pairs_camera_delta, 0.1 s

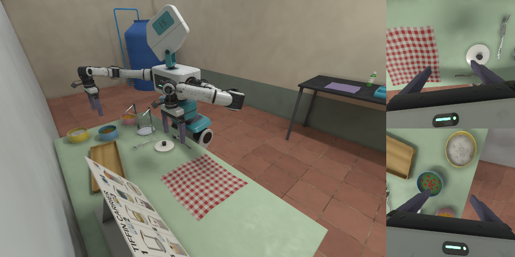R -643 -120 1229, 2 86 51, -67 -36 64, 128. L -99 37 955, 3 86 51, -67 -36 64, 128. Base. Camera 666, -2 -86 -51

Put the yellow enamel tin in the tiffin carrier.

R: position x=-5 y=+4 z=-2 | L: position x=+0 y=+0 z=+0 | base forward=+0 left=+0 turn_left=+0.0
